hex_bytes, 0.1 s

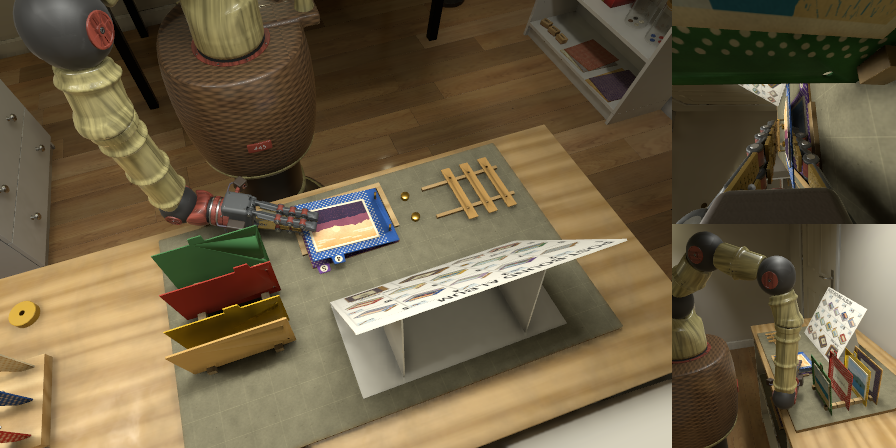R -91 778 472, 98 15 -12, -16 99 -5, 22. Base. Camera 831, -3 85 52, 100 4 0

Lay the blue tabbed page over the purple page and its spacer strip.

82480B7C1800800800D55800800800
